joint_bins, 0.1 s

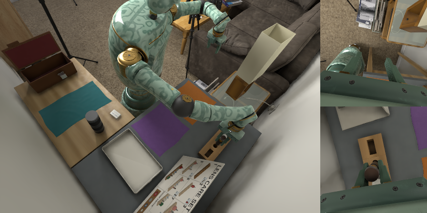R joints 102 27 -106 56 126 -115 1, 613 -318 108, -14 -31 -94, -91 41 0, 23. L joints 81 60 -61 126 135 -138 -3, 422 281 178, 5 9 -99, 89 -45 1, 60. Torso joints 263. Base. Camera 394 -741 935, -15 51 -85, 93 37 6

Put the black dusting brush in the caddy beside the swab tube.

125 127 128 126 125 131 126 43 128 128 128 128 128 128 128 139 128 128 128 128
